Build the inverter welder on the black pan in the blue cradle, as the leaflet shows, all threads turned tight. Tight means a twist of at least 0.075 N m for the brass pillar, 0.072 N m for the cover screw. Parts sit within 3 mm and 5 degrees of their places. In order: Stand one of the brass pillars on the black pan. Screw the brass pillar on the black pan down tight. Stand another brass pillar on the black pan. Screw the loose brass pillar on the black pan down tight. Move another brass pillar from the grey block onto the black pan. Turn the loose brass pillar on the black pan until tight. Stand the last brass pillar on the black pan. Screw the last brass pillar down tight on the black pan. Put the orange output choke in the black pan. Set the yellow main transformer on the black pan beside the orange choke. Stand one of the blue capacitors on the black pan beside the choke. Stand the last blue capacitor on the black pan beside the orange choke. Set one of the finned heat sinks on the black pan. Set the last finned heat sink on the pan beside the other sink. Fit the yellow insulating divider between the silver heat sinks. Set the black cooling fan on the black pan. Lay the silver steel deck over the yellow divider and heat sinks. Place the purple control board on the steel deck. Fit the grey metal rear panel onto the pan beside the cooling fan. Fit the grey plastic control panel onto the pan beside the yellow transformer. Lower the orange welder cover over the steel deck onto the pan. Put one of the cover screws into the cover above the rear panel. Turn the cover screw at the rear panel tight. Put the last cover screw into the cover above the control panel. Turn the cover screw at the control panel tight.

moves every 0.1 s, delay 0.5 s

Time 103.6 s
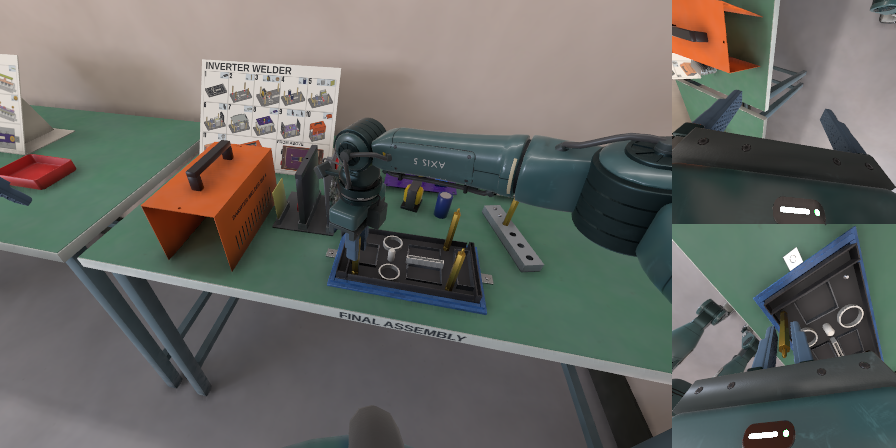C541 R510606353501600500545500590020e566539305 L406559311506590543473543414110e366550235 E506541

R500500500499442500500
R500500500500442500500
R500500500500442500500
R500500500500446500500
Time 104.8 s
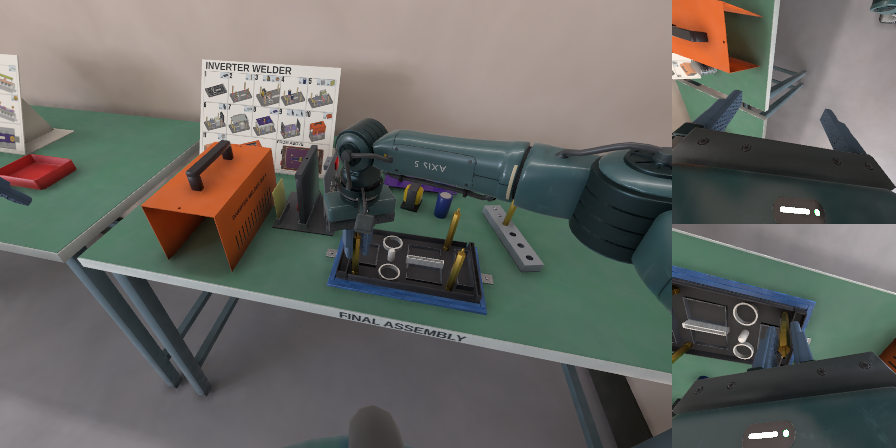C541 R510606353500600500403500477020e567542305 L406559311506590543473543414110e366550235 E506541

hold
R500500500500504500500
R500500500500524500500e499495501
R500500500500545500500
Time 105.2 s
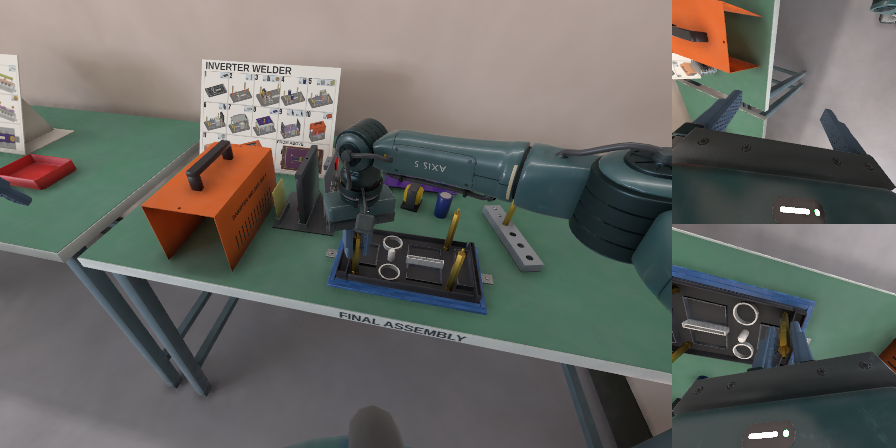C541 R510606353500600500403500477014e567542305 L406559311506590543473543414110e366550235 E506541

R500500500500556499500
R500500500500558499500
R500500500500558500500
R500500500500557500500
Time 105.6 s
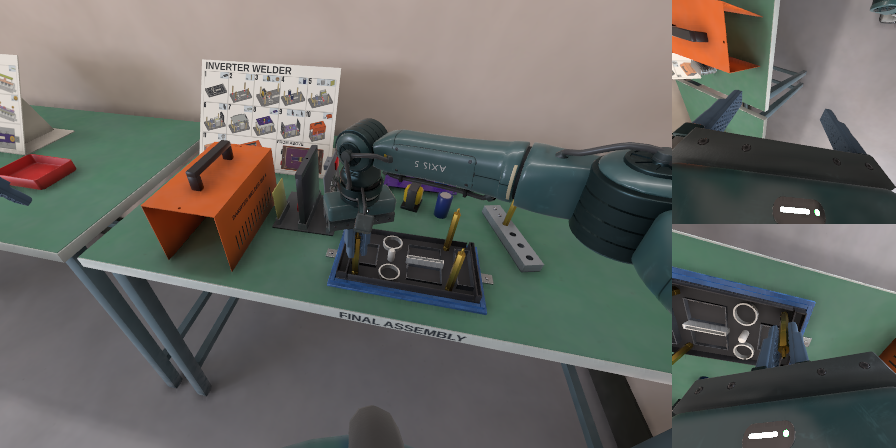C541 R510606353500600500401500484013e567541305 L406559311506590543473543414110e366550236 E506541

R500500500500557499500
R500500500500558499500
R500500500501558499500
R500500500501558499500
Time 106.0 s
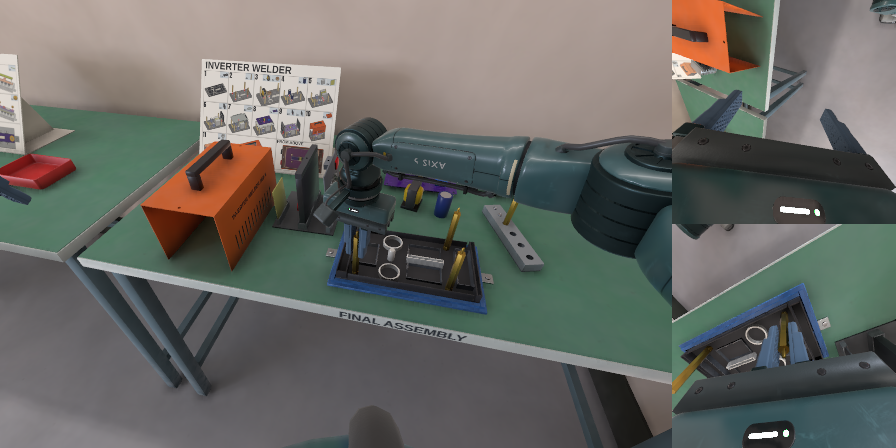C541 R510606353500600500422500562013e567540305 L406559311506590543473543414110e366550236 E506541

R500500500500558500500
R500500500500558500500
R500500500500558500500
R500500500501558500500
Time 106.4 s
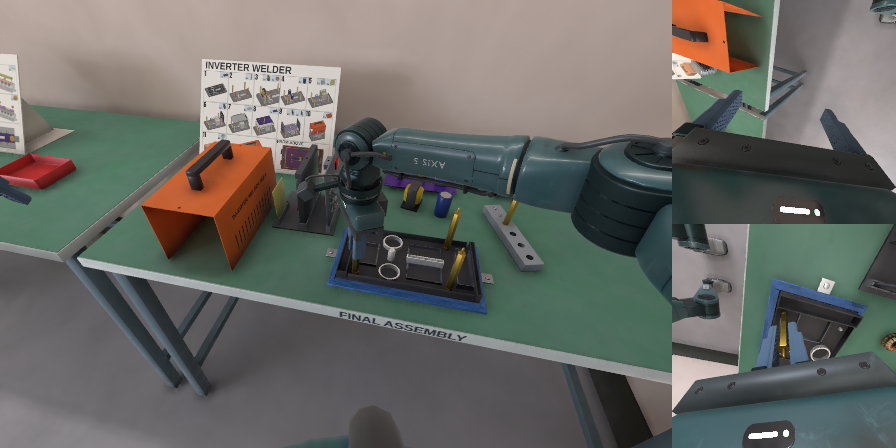C541 R510606353500600500497500600013e566539305 L406559311506590543473543414110e366550236 E506541

R500500500501558500500
R500500500500558500500e497494501
R500500500500557499500
R500500500500557499500
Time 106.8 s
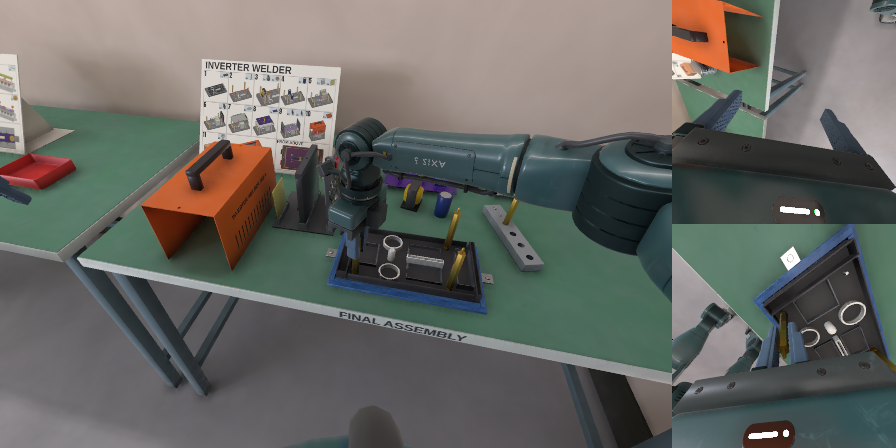C541 R510606353500600500574500567013e566539305 L406559311506590543473543414110e366550236 E506541

R500500500500558500500
R500500500501558499500
R500500500500558499500
R500500500500558500500
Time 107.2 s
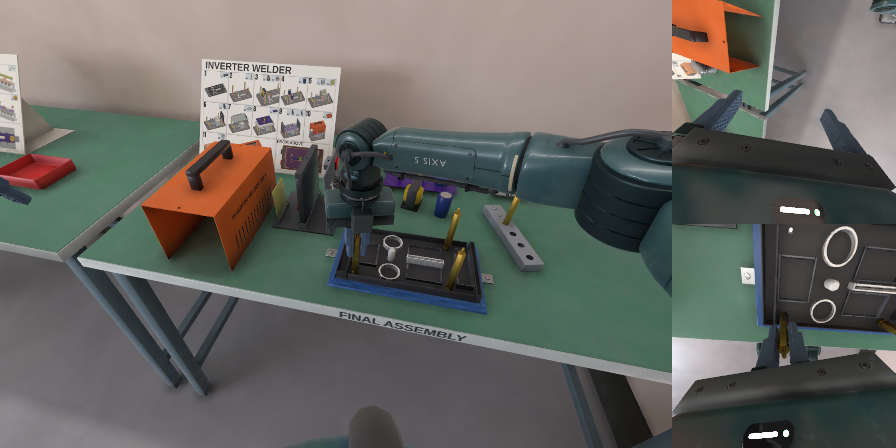C541 R510607353500600500599500486013e566537305 L406559311506590543473543414110e366550235 E506541

R500500500500557500500
R500500500500554500510
R500500500500534500507
R500499500500512500500
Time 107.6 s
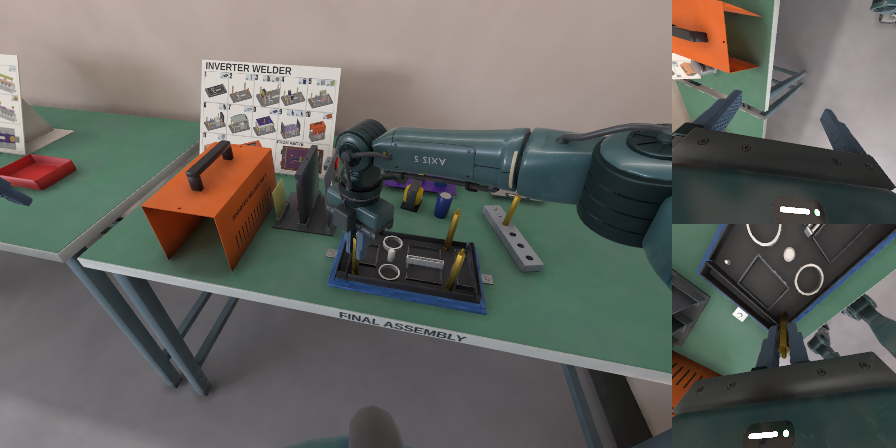C541 R510607353500600500553500415013e566536305 L406559311506590543473543414110e366550235 E506541

hold
R499500500500496500500
R500500500500475500500
R500500500500453500500
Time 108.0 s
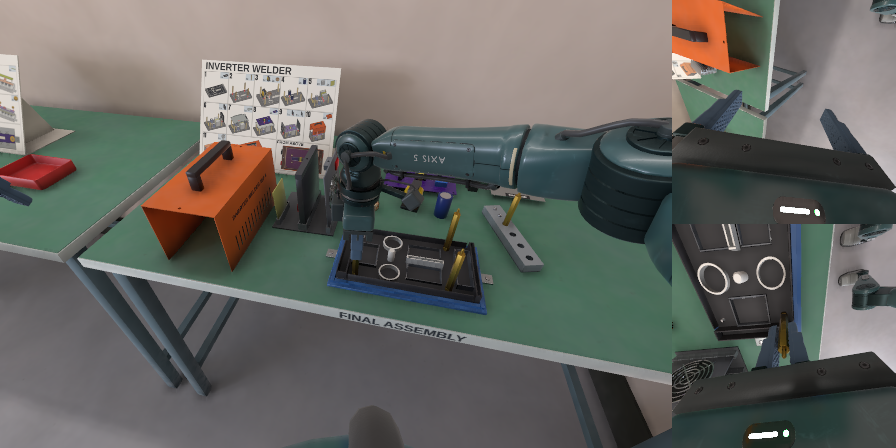C541 R510607353500600500475500403018e565535305 L406559311506590543473543414110e366550235 E506541

R500500500500444500500
R500501500500443500500
R500501500500443500500
R500500500500443500500
